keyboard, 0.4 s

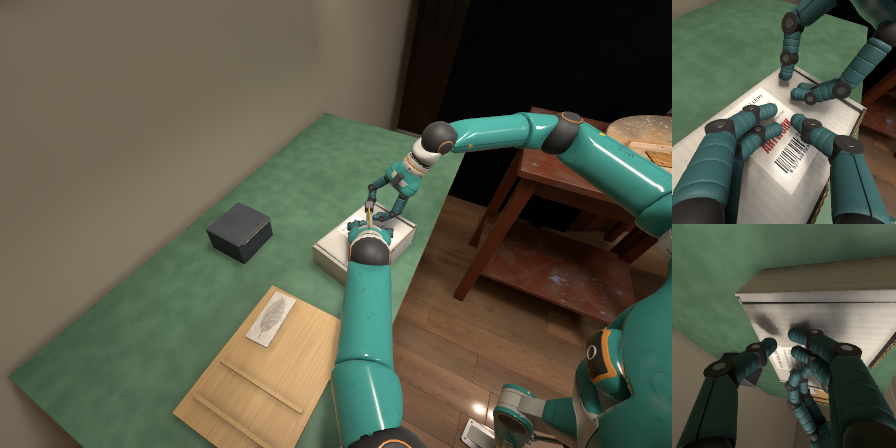R 115 549 568, -49 87 -6, 62 29 -73, 13, tips 0 -16 146, 12 12 145, -12 15 146. L 94 550 505, 12 57 81, 99 -6 -10, 11, tips 0 16 146, 12 -15 147, -12 -9 145. Base. Camera 641, 2 73 69, 100 -2 0

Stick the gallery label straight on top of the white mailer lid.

R> z5 index 0 2 1 L> a26 r1 w25 z9 middle 0 -5 0
